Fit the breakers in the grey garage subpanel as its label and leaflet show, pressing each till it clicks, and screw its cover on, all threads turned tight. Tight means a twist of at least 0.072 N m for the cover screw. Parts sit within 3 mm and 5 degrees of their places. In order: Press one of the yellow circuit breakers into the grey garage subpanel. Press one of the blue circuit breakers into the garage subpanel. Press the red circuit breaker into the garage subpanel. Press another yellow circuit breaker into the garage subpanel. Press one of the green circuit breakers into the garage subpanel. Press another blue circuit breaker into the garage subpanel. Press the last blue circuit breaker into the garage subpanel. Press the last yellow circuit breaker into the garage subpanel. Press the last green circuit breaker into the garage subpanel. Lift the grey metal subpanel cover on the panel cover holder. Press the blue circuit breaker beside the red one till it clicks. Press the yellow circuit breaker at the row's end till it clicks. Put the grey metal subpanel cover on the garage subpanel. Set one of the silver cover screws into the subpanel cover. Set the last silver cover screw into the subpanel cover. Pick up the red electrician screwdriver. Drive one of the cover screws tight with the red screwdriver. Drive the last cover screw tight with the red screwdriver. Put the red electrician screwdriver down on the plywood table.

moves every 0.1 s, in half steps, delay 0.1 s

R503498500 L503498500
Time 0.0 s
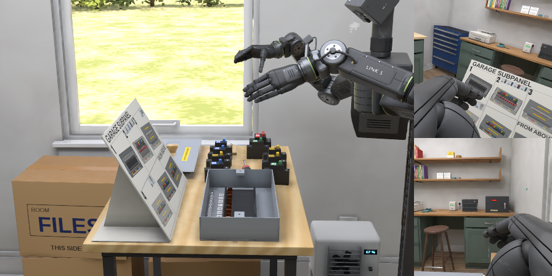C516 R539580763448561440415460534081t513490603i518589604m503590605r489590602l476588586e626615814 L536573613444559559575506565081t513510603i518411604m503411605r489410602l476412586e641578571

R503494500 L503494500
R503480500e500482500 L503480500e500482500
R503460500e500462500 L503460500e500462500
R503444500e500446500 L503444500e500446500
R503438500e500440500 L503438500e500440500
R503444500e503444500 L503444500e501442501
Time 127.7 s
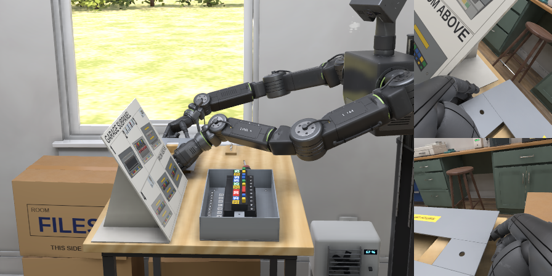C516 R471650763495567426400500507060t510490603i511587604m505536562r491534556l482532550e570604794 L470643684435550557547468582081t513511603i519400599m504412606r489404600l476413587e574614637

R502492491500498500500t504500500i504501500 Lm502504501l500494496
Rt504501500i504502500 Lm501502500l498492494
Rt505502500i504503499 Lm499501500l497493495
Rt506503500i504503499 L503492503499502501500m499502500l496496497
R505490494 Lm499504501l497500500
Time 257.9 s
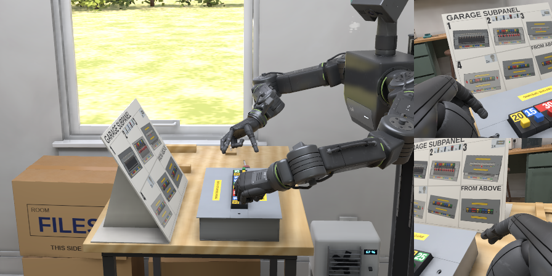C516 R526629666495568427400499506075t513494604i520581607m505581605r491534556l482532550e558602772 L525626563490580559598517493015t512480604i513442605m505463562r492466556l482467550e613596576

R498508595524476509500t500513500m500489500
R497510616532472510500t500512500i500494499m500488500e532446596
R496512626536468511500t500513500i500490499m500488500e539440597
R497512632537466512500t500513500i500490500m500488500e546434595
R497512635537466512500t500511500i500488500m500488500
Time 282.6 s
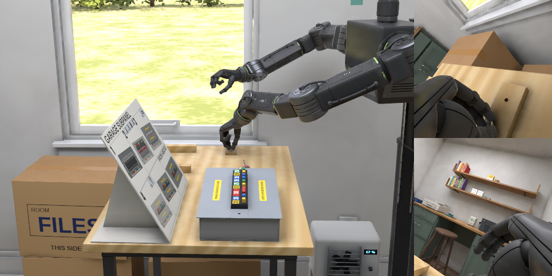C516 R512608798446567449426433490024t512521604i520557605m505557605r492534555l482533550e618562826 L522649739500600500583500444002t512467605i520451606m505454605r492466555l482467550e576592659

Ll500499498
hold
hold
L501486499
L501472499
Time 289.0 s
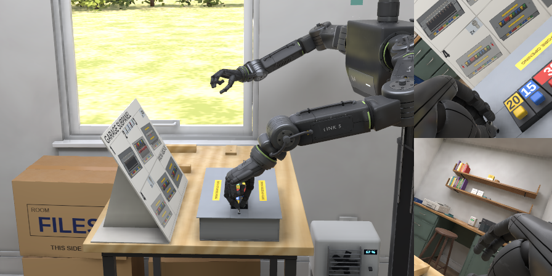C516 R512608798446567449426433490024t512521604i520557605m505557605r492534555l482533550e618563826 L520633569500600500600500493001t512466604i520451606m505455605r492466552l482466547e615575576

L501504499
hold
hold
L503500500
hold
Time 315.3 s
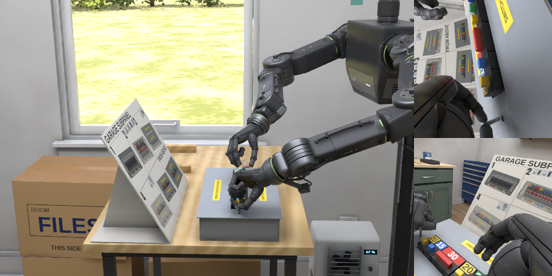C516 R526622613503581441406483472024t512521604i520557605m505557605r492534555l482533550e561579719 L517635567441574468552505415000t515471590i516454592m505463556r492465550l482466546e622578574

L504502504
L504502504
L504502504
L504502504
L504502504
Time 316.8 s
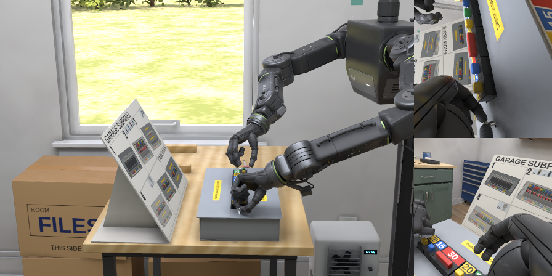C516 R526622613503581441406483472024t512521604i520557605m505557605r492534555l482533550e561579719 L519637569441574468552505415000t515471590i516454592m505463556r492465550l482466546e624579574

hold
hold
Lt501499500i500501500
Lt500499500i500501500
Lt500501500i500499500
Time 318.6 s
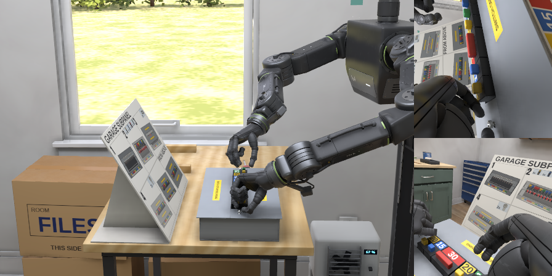C516 R526622613503581441406483472024t512521604i520557605m505557605r492534555l482533550e561579719 L519637569441574468552505415008t515475590i515446592m505464562r492466555l482468550e624579574

L512474508
L519458512
L523440513
L525424514e529452483
L520426513
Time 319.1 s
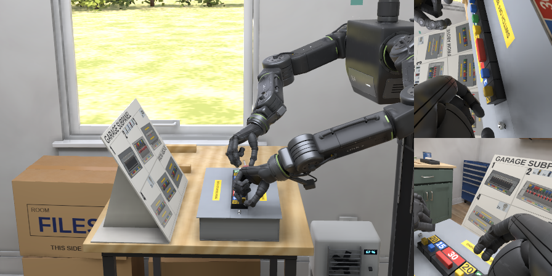C516 R526622613503580441406483472024t512521604i520557605m505557605r492534555l482533550e561579719 L521631570441574468552505415008t515475590i515446592m505464562r492466555l482468550e628573571

L513448509
hold
hold
hold
hold
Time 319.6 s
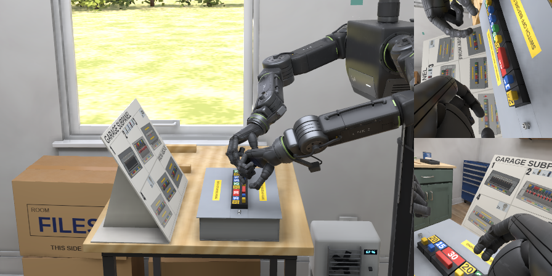C516 R526622613503581441406483472024t512521604i520557605m505557605r492534555l482533550e561579719 L523623571441574468552505415008t515475590i515446592m505464562r492466555l482468550e631569570

hold
Le500512503
Le502524504
Le503534506
Le505540507
Le505546510
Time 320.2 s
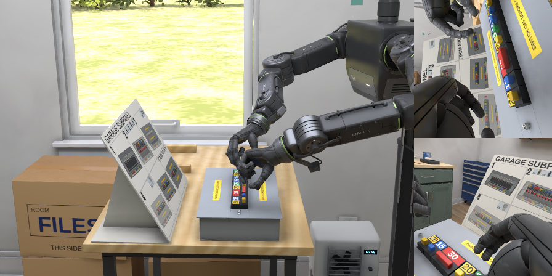C516 R526622613503581441406483472024t512521604i520557605m505557605r492534555l482533550e561579719 L523623571441574468552505415008t515475590i515446592m505464562r492466555l482468550e632573571

Le505552513
Le505556515
L501498501e502560518
Le498566523
Le496572529
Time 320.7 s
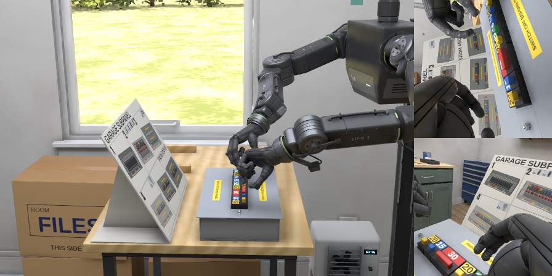C516 R526622613503581441406483472024t512521604i520557605m505557605r492534555l482533550e561579719 L523623571441574469552505415008t515475590i515446592m505464562r492466555l482468550e633581573

Le497564527
hold
hold
hold
L503498503
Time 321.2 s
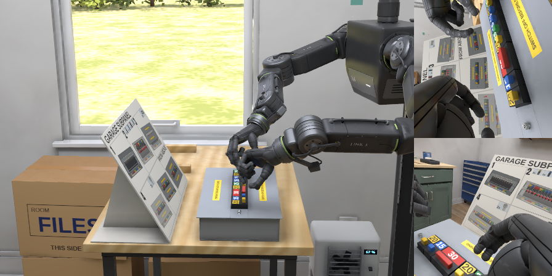C516 R526622613503581441406483472024t512521604i520557605m505557605r492534555l482533550e561579719 L523623571441574468552505415008t515475590i515446592m505464562r492466555l482468550e633591576

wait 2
Lt500500501i500499501m500500501
Lt500504506i499493508m499499509
Lt500517513i500481513m499493525
Lt500526513i503472511m499469539
Lt499528508i505475505m500451534
Lt498520501i504484499m501454518
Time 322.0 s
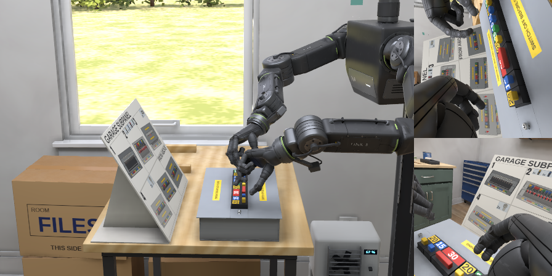C516 R526622613503581441406483472024t512521604i520557605m505557605r492534555l482533550e561579719 L523623571441574468552505415059t515499605i517418606m504439602r492466555l482468550e633591576

Li503493499
Lt499505498m501489499
hold
hold
Lt500501500
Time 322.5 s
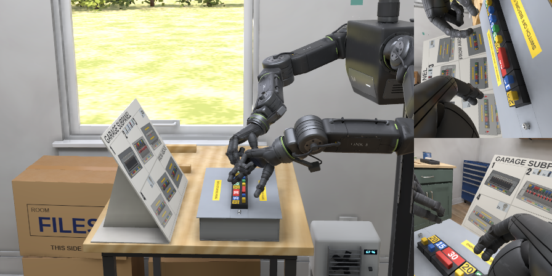C516 R526622613503581441406483472024t512521604i520557605m505557605r492534555l482533550e561579719 L523623571441574468552505415081t513511603i519411604m505411605r492466555l482468550e633591576

hold
hold
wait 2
R501496528499504499500t500503501i500497500m500497500e496518526 L504490517507498498500t500495501i500507501m500506500
R500490557496510499500t500502500i500498500m500498500r500500499l500500499e487526556 L506484532515496492500t500489501i500513501m500512500
R499486596494516497500t500501500m500498500r500500501l501500500 L508474551525494487500t500489501i500514500m500513500
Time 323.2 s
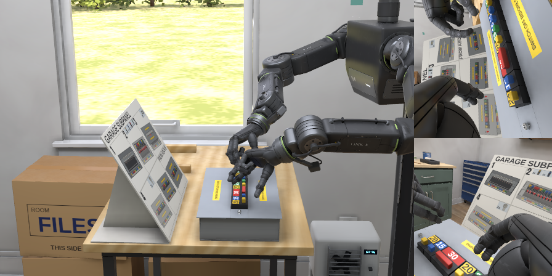C516 R526622614502580441405483473021t512522604i520556605m505556605r492534555l482533550e560580722 L523623572441575469553506415081t513509604i519415605m505413605r492466555l482468550e633591576

R496480626493522496500t500502500i500499500m500499500r500499500 L510468566535492483500t500487500i500511500m500513500
R496478645493524496500t500503499i500498499m500498499r500500499l500500499e480520633 L511462575542490481500t499487500i500510500m500512500
R495478652491526495500t500501500i500499500m500499500r499500500l500501500e485512638 L512462579543490480500t500489500i500506500m500505500
R495478655491526495500r500501500l500500501e495510639 L512462582544490478500t500494500i500505500m500505500
R496478656491526495500r500500501l500500501e504506639 L514464583544490478500i500501500m500501500
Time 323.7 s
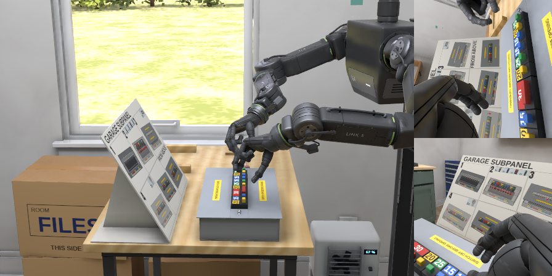C516 R525619636496578437402484486016t513525604i520554605m505554605r492534555l482533549e557584742 L525618583451586483558518421048t513491604i519431605m505430605r492466555l482468550e632589576

R495478657491526495500m500501500e514502637 L514466586546490479500t500494500i500503500m500504500r500500498l500499499
R496478659491526495500e522498636 L514472589546490479500t499500500i501500500m500500501r499500500l500500501
R495478657491528495500e531494633 L515478594546490479500t500496500i500503500m500503500l501500500
R495478657491528495500e539490630 L515484597546490479500t500502500i501500500m500501500r500500501l500500501
R495480657490530493500e547486627 L515490600546490479500t500501500m500501500r500500501
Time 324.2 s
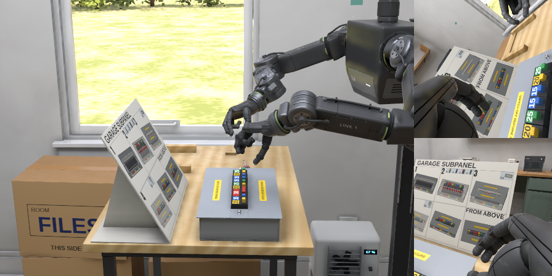C516 R523614669486574434401487507018t513524604i520554605m505555605r492534556l482533550e561584774 L528612603466593510568532434040t513486604i520434605m505433605r491466555l482467550e630590576

R495482657490532493500e556484623 L516494601547490478500i500499500
R493484656490534493500e561480617 L516498604547492478500
R491484656490534493500e568476610 L516498604546492479500
R491486656487536494500e575472605 L516500604544490478500
R489488658487538494500 L516500604544490478500
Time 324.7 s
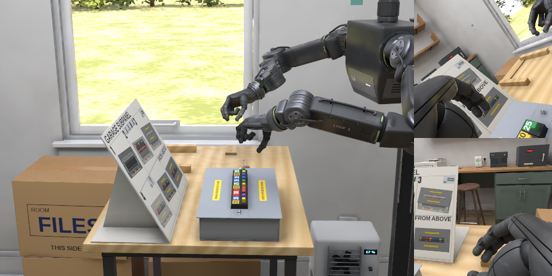C516 R521610699474570433405492529018t513524604i520554605m505555605r492534556l482533550e573581797 L531611623478590537577539450041t512488604i520434605m505433606r491466556l482467550e629594579

R489488658485542492500 L516500604546490479500
R488492656487544491500 L518504605546490479500
R486492655485546492500 L519514609541484478500
R485494654485546492500 L521526614534478480500
R485496654485548492500 L519546607518472484500
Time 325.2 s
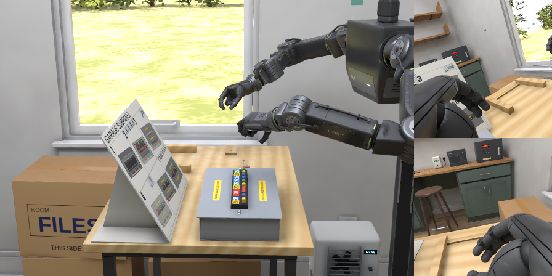C516 R518609729459565436417501555018t513524604i520554605m505555605r492534556l482533550e589574814 L535612645487579560587539469041t512488604i520434605m505433606r491466556l482467550e628601584

R485496651484550491500 L519562593499466489500e505566551
R485496651484550491500 L515570573481464494500
R483496649484550491500 L513574557471462496500
R483496647484550491500 L509572546467462497500
R484496640485548492500 L509570541467462497500
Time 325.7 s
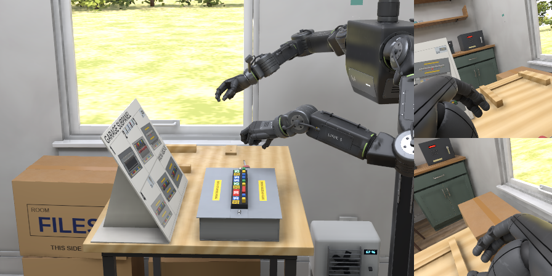C516 R514608759443561445439514578018t513524604i520554605m505555605r492534556l482533550e603566821 L537625661480582553594532487042t512488604i520434605m505433606r491466556l482467550e630615596

R487496618488542492500 L507560534472468499500
R490496594491532495500 L506546527477474498500
R494498557494520497500 L505530515484484499500
R499498528
hold
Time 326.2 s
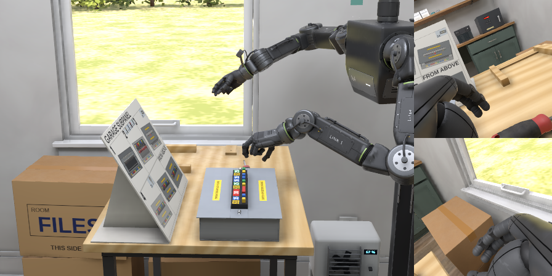C516 R511608780434560455459522589018t513524604i520554605m505555605r492534556l482533550e608562823 L538635666472590535596529500042t512488604i520434605m505433606r491466556l482467550e631624608

hold
hold
hold
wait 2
R503498494 L501500496
L503502494
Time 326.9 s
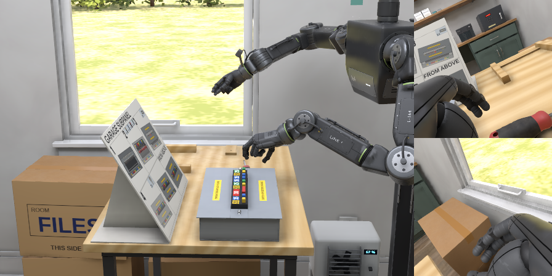C516 R511608781433560456460522589018t513524604i520554605m505555605r492534556l482533550e608562823 L538636667472590534596529500042t512488604i520434605m505433606r491466556l482467550e631625608

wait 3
L501498499
hold
L500500500
L492516509
L484534518
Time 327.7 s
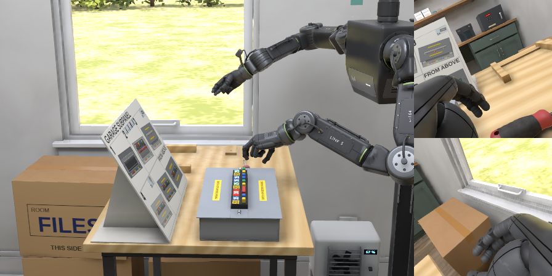C516 R511608780433560456460522589018t513524604i520554605m505555605r492534556l482533550e608562823 L538636666472590534596529500042t512488604i520434605m505433606r491466556l482467550e631625608

L479550524
L479556524
L480556517
L485550511
L492536503
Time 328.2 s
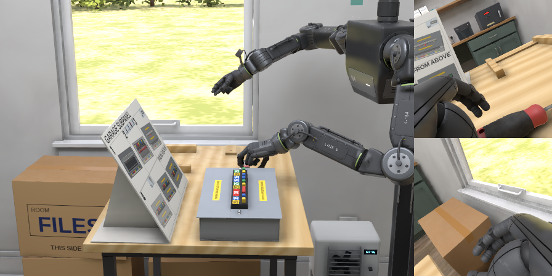C516 R511608780433560456460522589018t513524604i520554605m505555605r492534556l482533550e608562823 L534646670472590534596529500042t512488604i520434605m505433606r491466556l482467550e630627614

L497520500
hold
hold
hold
L501500499
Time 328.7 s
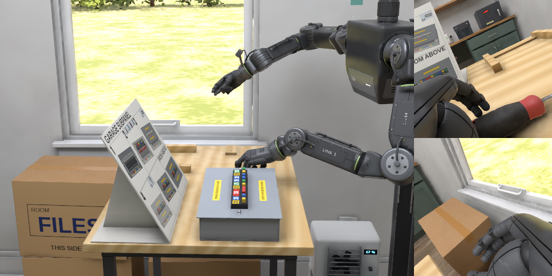C516 R511608780433560456460522589018t513524604i520554605m505555605r492534556l482533550e608562823 L533650671472590534596529500041t512488604i520434605m505434606r491466556l482467550e630628615

Lt500498500i500502500m500503500
Lt500492500i500508500m500508500
Lt500488500i500512500m500512500
Lt500488500i500512500m500513500
Lt500499500i500505500m500501499
Lt501493498i499501499m500502498r500500499l501500499
Lt501487497i499503498m500504497r500500497l501500498
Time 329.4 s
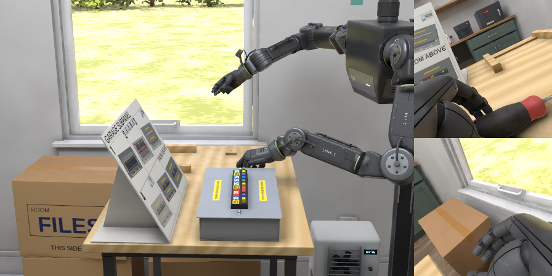C516 R511608780433560456460522589018t513524604i520554605m505555605r492534556l482533550e608562823 L533650670472590534596530500030t512484605i520442606m505441606r491466556l482467550e630628615

L503500500t501485496i499505498m500506497
Lt501487497l501500498
Lt501486497i499508499m500508498r500500498l501500498
Li499508498r500500498
L503500508500498500500r500500498l500500498
L502500518
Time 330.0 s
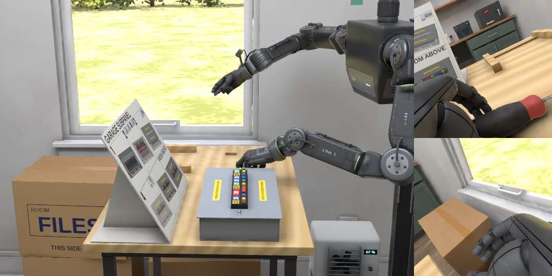C516 R511608780433560456460522589018t513524604i520554605m505555605r492534556l482533550e608562823 L533650671472590534596529500028t513481604i520440606m505441605r492466552l483467547e630628615

L503500527501496499500r500500498l500500498
L503500530
L502500521
Lr500499498l500499499
hold
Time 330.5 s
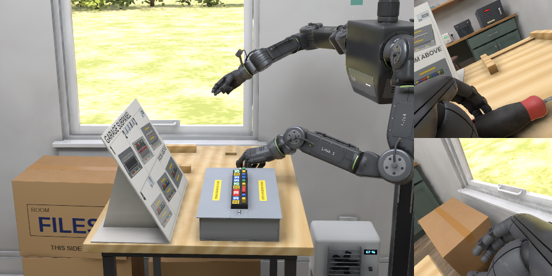C516 R511608780433560456460522589018t513524604i520554605m505555605r492534556l482533550e608562823 L533650675472590534596529502028t512482604i520441605m505441605r492467550l482467545e630629620

hold
Lt502489498i499506499m500506498l500500499
Lt501496499i500502499m500502499
Lt500501500i500499500m500499500r500500501l500500501
Lt500501500i500499500m500499500l500500501
Lt500502500i500498500m500498500
Lt500502500i500498500m500498500
Lt500505500i500495500m500495500
L503498500t500503500i500496500r500501503l501501502
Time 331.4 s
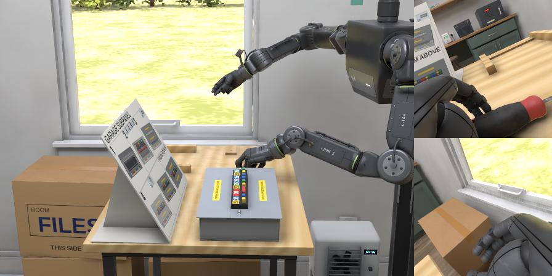C516 R511608780433560456460522589018t513524604i520554605m505555605r492534556l482533550e608562823 L533650676472590534596529502034t512485604i520438605m505438605r492466549l482466544e630629620

Lt501502500l501502503
Lr500501503l500501504
Ll500500503
Lr500500502
L501500499501500501500
L501500496507502501500l500500501
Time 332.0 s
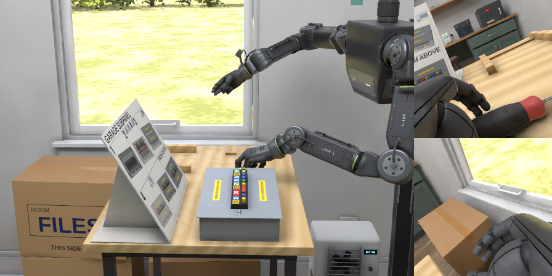C516 R511608780433560456460522589018t513524604i520554605m505555605r492534556l482533550e608562823 L533650676472590534596529502040t513487604i520435605m505434605r492467553l482467549e630630620

L501500496517504502500r500500501
L503500494528510501500
L501502493538512502500r500500501
L501502493544514502500r500499501
L500502492547514502500
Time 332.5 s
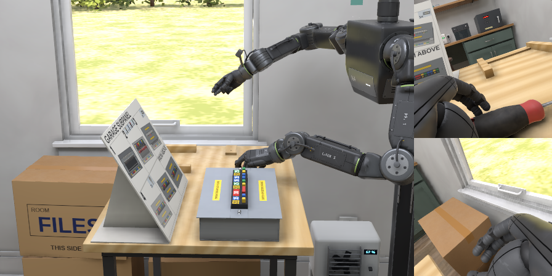C516 R511608780433560456460522589018t513524604i520554605m505555605r492534556l482533550e608562823 L533650676474582551596529502040t513487604i520435605m505434605r492467555l482467550e631627614

L500502492543512501500
L501502490534510501500
L501502493521506500500
L501506490514504499500
hold
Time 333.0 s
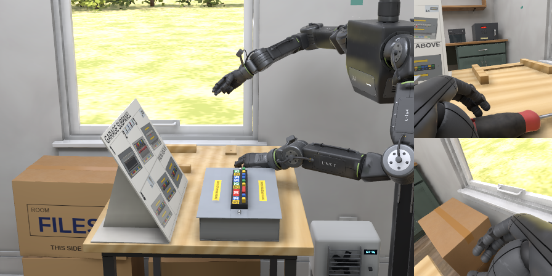C516 R511608781433560456460522589018t513524604i520554605m505555605r492534556l482533550e607562823 L533650676477572566596528503040t513487604i520435605m505434605r492466555l482467550e629624608

L501506493
R501496493
hold
Lt500498500i499502500m500502500
Lt500492500i499508500m500508500
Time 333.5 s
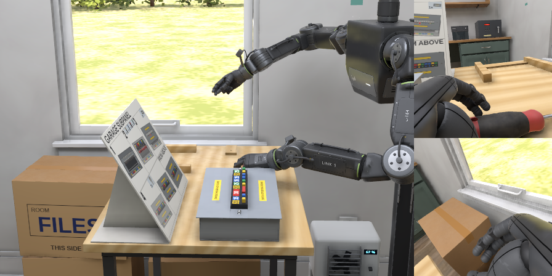C516 R511608781433560455460522589018t513524604i520554605m505555605r492534556l482533550e607563823 L532650675476572565596527505040t513487604i520435605m505434605r492466555l482467550e630625610

Lt500488500i500512500m500512500
Lt500488500i500512500m500512500
Lt500498499i500503500m500501499
Lt501489497i499503498m500504497r500500499l500500499
Lt501481494i498506497m499507495r500500497l501500498
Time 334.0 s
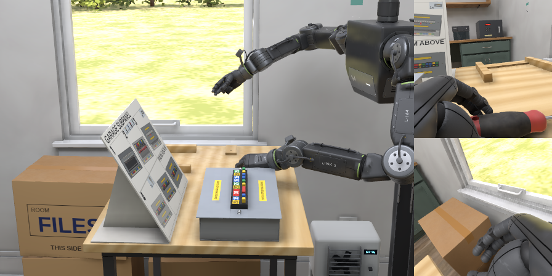C516 R511608781433560455460522589018t513524604i520554605m505555605r492534556l482533550e607563823 L532650675476572565596527506030t513484605i520442606m505441606r492466555l482467550e630625610

Lt502478494i499508497m499509496
Lt502478494i499510498m500510497l501499498
Lr500500498l501500498
Lr500500498
Lr500500498l500500498
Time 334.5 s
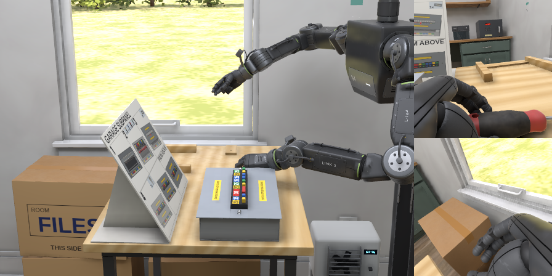C516 R511608781433560455460522589018t513524604i520554605m505555605r492534556l482533550e607563823 L532650675476573564596527506026t513480604i521440605m505442605r492466551l483467546e630625610

L507498498
L508478497i498511497r500500498l500500498
L513452495
L514420496506512505500
L513396501497512506500r499499498l500499499
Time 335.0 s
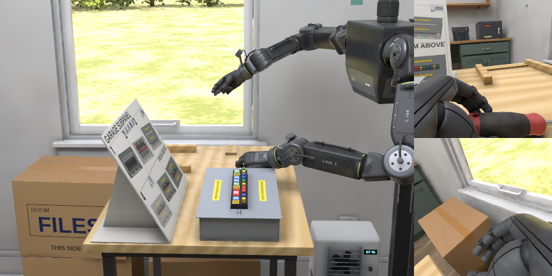C516 R511608780434560456460522589018t513524604i520554605m505555605r492534556l482533550e607563823 L533645674476571566596528504026t512480604i521441605m505442605r492466549l483467544e630624607

L505382513482512508500t503482495i498509498
L495378520468512509500t503480494i498510497
L490376523458512511500r500499499l500499499e416466494
L487378523454512512500e401458499
L487380518451512512500r500499499
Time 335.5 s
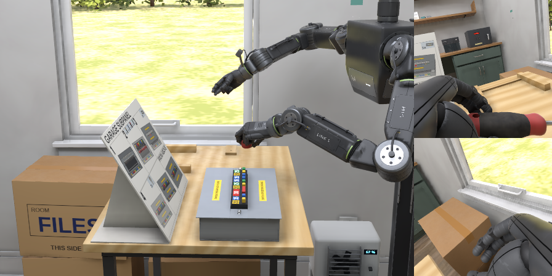C516 R511608780433560456460522589018t513524604i520554605m505555605r492534556l482533550e608562823 L533625677477580555594532492026t512480604i521441605m505442605r492465547l482466543e622620605

L488384511451512512500
L488392495450512511500
L489402479450512511500e411418482
L488412465450512511500e424398461
L488420454450512511500e437380448
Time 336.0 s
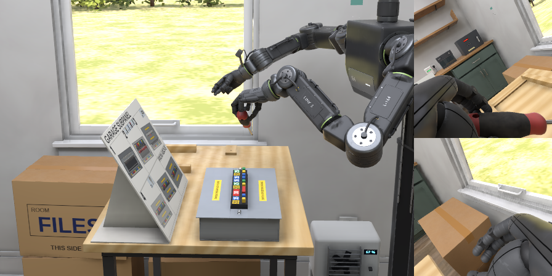C516 R511608780433560456460522589018t513524604i520554605m505555605r492534556l482533550e608562823 L529603676473593524590533471026t512480604i521441605m505442605r492465547l482465543e600605603

L488426448451510509500e449370443
L489430444451510509500e462370447
L490440445451510509500e474374452
L492452444450512511500e487382458
L492464444450512511500e497392462
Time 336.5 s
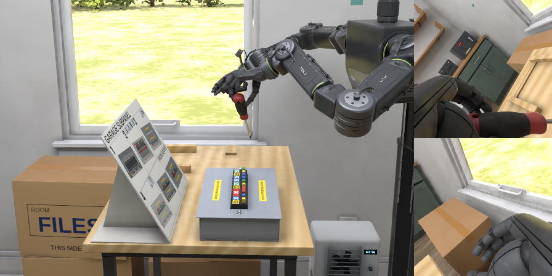C516 R511608780433560456460522589018t513524604i520554605m505555605r492534556l482533550e608562823 L527591666468595497585528456026t512480604i521441605m505442605r492465547l482465543e593585594

L493472442450512511500e503400470
L494480444451510509500e507410474
L496488445451510509500e512416475
L498506455451510509500e506434487
L500526465454510509500e503452494
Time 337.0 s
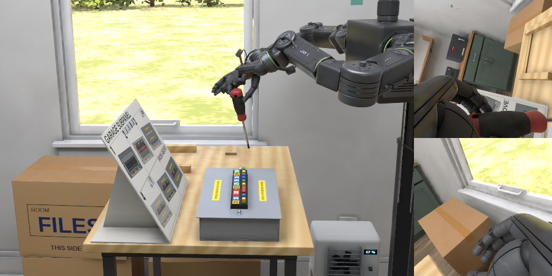C516 R511608780433560456460522589018t513524604i520554605m505555605r492534556l482533550e608562823 L524587654459584466579515440026t512480604i521441605m505442605r492465547l482465543e593563587

L502536474459510509500e499474501
L503538481466508507500
L504526490
hold
L503504497
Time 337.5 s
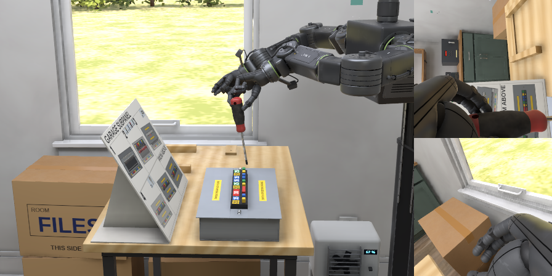C516 R511608780433560456460522589018t513524604i520554605m505555605r492534556l482533550e608562823 L524592650453574452576505435026t512480604i521441605m505442605r492465547l482465543e594560587

L503502497497500500500
hold
hold
L503498500
Re496502499 Le499472501
Le499446501
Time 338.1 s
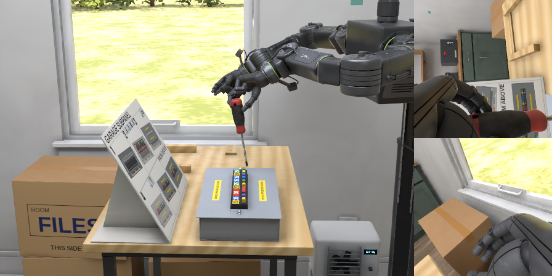C516 R511608780433560456460522589018t513524604i520554605m505555605r492534556l482533550e608562823 L524593650453573451576504435026t513480604i521441605m505442605r492465547l482465543e593560587

L503498500e498418509
Le499410510
Le499402518
Le501402523
Le501414525
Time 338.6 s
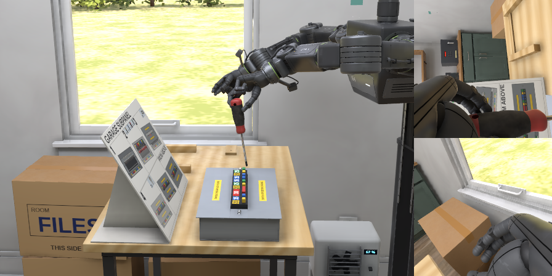C516 R511608780433560456460522589018t513524604i520554605m505555605r492534556l482533550e608562823 L524593650453573451575505434026t513480604i521441605m505442605r492465547l482465543e593543590

hold
hold
hold
hold
hold
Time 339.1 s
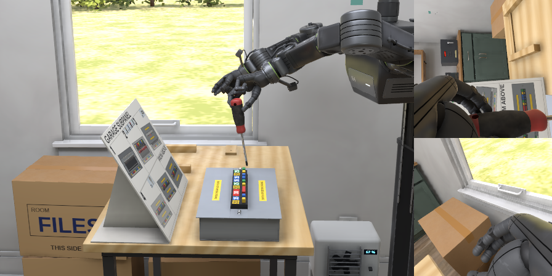C516 R511608780433560456460522589018t513524604i520554605m505555605r492534556l482533550e608562823 L524593650453573451576504435026t513480604i521441605m505442605r492465547l482465543e593536592

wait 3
R505498488503494500500
R507500477506484503500
R511502458509472505500
R513504447510462507500
R514504440510456509500
